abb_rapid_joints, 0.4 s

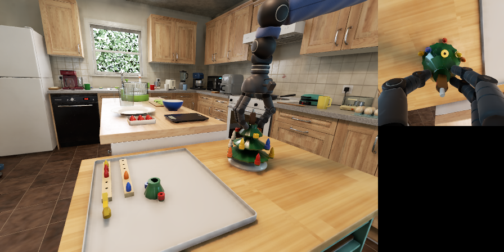R joints 128 51 -132 119 -69 14 98, 664 -354 163, 2 0 -100, 58 81 1, 43, tips 0 -34 176, 15 32 178, -15 32 178. Torso joints 662. Base. Camera 370 261 318, 69 -67 -26, -69 -72 3
MoveAbsJ [128.0,50.9,-132.5,118.8,-68.9,13.6,97.7], vmax, fine, tool0;
g_MoveTo 43.1;
Set_thumb [0.0,-33.7,176.2];
Set_index [15.2,32.0,177.7];
Set_middle [-15.2,31.9,177.8];
Set_torso [662.2];
Set_base [0.0,0.0,0.0];

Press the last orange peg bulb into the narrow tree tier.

MoveAbsJ [128.9,50.9,-131.9,118.8,-69.8,14.6,97.5], vmax, fine, tool0;
g_MoveTo 43.9;
Set_thumb [0.0,-34.7,176.2];
Set_index [15.2,32.6,177.6];
Set_middle [-15.2,32.2,177.7];
